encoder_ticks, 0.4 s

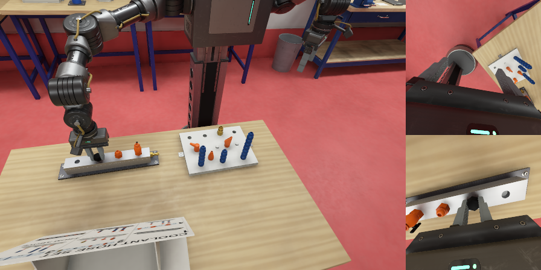R joints 76 62 -91 60 -75 1 91, 494 -618 62, 0 0 -100, -5 -100 0, 23. L joints 138 26 -125 125 -57 29 -139, 430 197 338, 0 0 -100, 60 -80 0, 110. Torso joints 774. Base. Camera 1070 -437 729, -65 25 -72, 28 96 8
2910,2749,1015,2729,1194,2057,3084,23,3620,2340,629,3468,1401,2377,468,110,774,0,0,2048

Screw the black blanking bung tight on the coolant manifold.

2908,2749,1018,2727,1193,2056,3101,42,3619,2339,629,3467,1401,2377,468,110,774,0,0,2048
